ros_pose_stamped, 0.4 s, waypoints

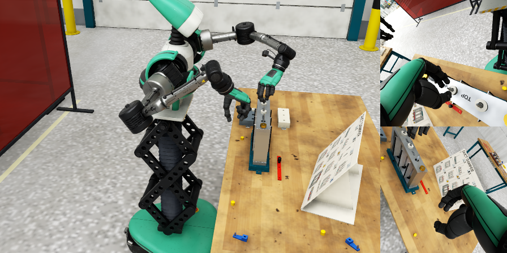R 314 -429 352, -2 -1 -100, 82 57 -2, 29, tips 16 25 124, 24 69 125, 7 69 125, -10 40 66, -21 39 59. L 422 -68 271, 1 -1 -100, 62 78 0, 14, tips 15 -32 124, 24 -61 126, 6 -61 125, -10 -40 66, -21 -39 60. Base. Camera 374 -1695 1012, -15 86 -49, 98 18 0
right_pose: {position: {x: 0.3137, y: -0.4286, z: 0.3523}, orientation: {x: -0.463, y: -0.886, z: 0.007, w: 0.005}}
right_gripper: {position: 0.0293}
right_thumb: {thumb_x: 0.0157, thumb_y: 0.0245, thumb_z: 0.1239}
right_index: {index_x: 0.0235, index_y: 0.0688, index_z: 0.1251}
right_middle: {middle_x: 0.0066, middle_y: 0.0689, middle_z: 0.1253}
right_ring: {ring_x: -0.0101, ring_y: 0.0405, ring_z: 0.0660}
right_little: {little_x: -0.0214, little_y: 0.0393, little_z: 0.0594}
left_pose: {position: {x: 0.4219, y: -0.0681, z: 0.2706}, orientation: {x: 0.329, y: 0.944, z: -0.004, w: 0.006}}
left_gripper: {position: 0.0137}
left_thumb: {thumb_x: 0.0153, thumb_y: -0.0324, thumb_z: 0.1241}
left_index: {index_x: 0.0236, index_y: -0.0611, index_z: 0.1256}
left_middle: {middle_x: 0.0061, middle_y: -0.0611, middle_z: 0.1251}
left_ring: {ring_x: -0.0100, ring_y: -0.0400, ring_z: 0.0665}
left_little: {little_x: -0.0209, little_y: -0.0390, little_z: 0.0598}
base: {forward: 0.0000, left: 0.0000, turn_left: 0.000}

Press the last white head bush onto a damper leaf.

right_pose: {position: {x: 0.3134, y: -0.4278, z: 0.3526}, orientation: {x: -0.463, y: -0.886, z: 0.008, w: 0.005}}
right_gripper: {position: 0.0294}
right_thumb: {thumb_x: 0.0156, thumb_y: 0.0245, thumb_z: 0.1239}
right_index: {index_x: 0.0231, index_y: 0.0686, index_z: 0.1249}
right_ring: {ring_x: -0.0102, ring_y: 0.0404, ring_z: 0.0652}
right_little: {little_x: -0.0212, little_y: 0.0394, little_z: 0.0594}
left_pose: {position: {x: 0.4122, y: 0.0182, z: 0.3071}, orientation: {x: 0.271, y: 0.963, z: -0.002, w: 0.000}}
left_gripper: {position: 0.0354}
left_thumb: {thumb_x: 0.0153, thumb_y: -0.0213, thumb_z: 0.1241}
left_index: {index_x: 0.0236, index_y: -0.0721, index_z: 0.1256}
left_middle: {middle_x: 0.0061, middle_y: -0.0721, middle_z: 0.1251}
left_ring: {ring_x: -0.0108, ring_y: -0.0401, ring_z: 0.0660}
left_little: {little_x: -0.0213, little_y: -0.0390, little_z: 0.0599}
